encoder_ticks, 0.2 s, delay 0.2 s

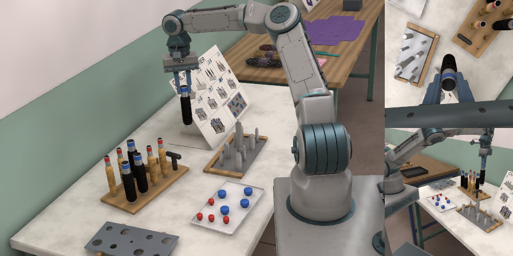R joints -95 -56 -109 74 -52 84 62, 444 -461 292, 0 0 -100, 99 15 0, 23. Torso joints 573. Base. Camera 193 993 906, 14 -88 -46, -99 -11 -10
968,1414,808,2887,1459,3008,2757,23,573,0,0,2048

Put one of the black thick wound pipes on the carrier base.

1151,1454,846,2954,1479,3009,2647,20,573,0,0,2048
